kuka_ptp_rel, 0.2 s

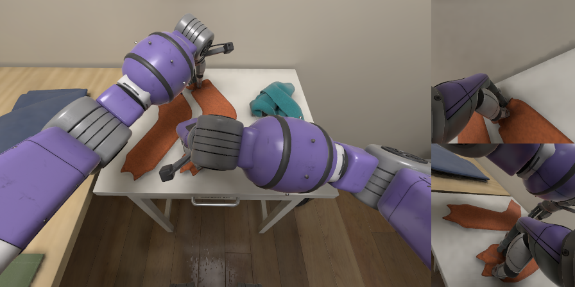R joints 80 22 -75 122 20 -88 60, 431 59 796, 4 2 -100, 90 42 5, 26, tips 14 9 124, 21 50 126, 4 50 126, -12 48 122. L joints 91 5 -48 55 16 -76 51, 705 57 797, -3 -1 -100, -97 -25 3, 0, tips 15 -36 125, 22 -51 126, 4 -51 126, -12 -47 122. Torso joints 349. Base. Head 0 56. Camera 178 0 1216, 56 0 -83, 0 -100 0

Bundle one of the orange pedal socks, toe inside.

R: PTP_REL {A1 0.14, A2 -0.07, A3 0.16, A4 0.25, A5 0.19, A6 -0.37, A7 0.00}
R: GRIP(0.0)
R: SET_thumb({thumb_x 1.5, thumb_y 20.7, thumb_z -3.6})
R: SET_index({index_x -1.0, index_y -6.3, index_z -3.1})
R: SET_middle({middle_x 0.0, middle_y -2.1, middle_z -2.9})
L: PTP_REL {A1 0.19, A2 0.02, A3 0.10, A4 0.33, A5 0.06, A6 -0.46, A7 -0.05}
L: GRIP(0.5)
L: SET_thumb({thumb_x 1.9, thumb_y -15.1, thumb_z -5.7})
L: SET_index({index_x -1.7, index_y 9.0, index_z -3.0})
L: SET_middle({middle_x -0.1, middle_y 0.7, middle_z -2.5})
